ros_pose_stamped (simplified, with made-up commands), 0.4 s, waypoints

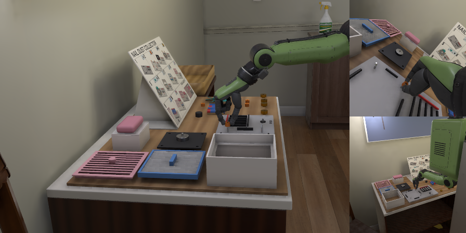R 545 -220 840, 1 0 -100, 99 -17 1, 3, tips 16 33 124, 16 58 125, 6 45 63, -10 43 55. Base. Camera 737 975 1238, -2 -95 -30, -100 4 -6
pose: {position: {x: 0.5452, y: -0.2201, z: 0.8398}, orientation: {x: 0.764, y: 0.645, z: 0.006, w: 0.003}}
gripper: {position: 0.0032}
thumb: {thumb_x: 0.0157, thumb_y: 0.0334, thumb_z: 0.1242}
index: {index_x: 0.0158, index_y: 0.0583, index_z: 0.1253}
middle: {middle_x: 0.0065, middle_y: 0.0449, middle_z: 0.0628}
ring: {ring_x: -0.0099, ring_y: 0.0432, ring_z: 0.0553}
base: {forward: 0.0000, left: 0.0000, turn_left: 0.000}

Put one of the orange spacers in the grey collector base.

pose: {position: {x: 0.5452, y: -0.2203, z: 0.8288}, orientation: {x: 0.761, y: 0.649, z: 0.007, w: 0.007}}
gripper: {position: 0.0000}
thumb: {thumb_x: 0.0158, thumb_y: 0.0435, thumb_z: 0.1212}
index: {index_x: 0.0177, index_y: 0.0482, index_z: 0.1222}
middle: {middle_x: 0.0064, middle_y: 0.0449, middle_z: 0.0635}
ring: {ring_x: -0.0099, ring_y: 0.0432, ring_z: 0.0552}
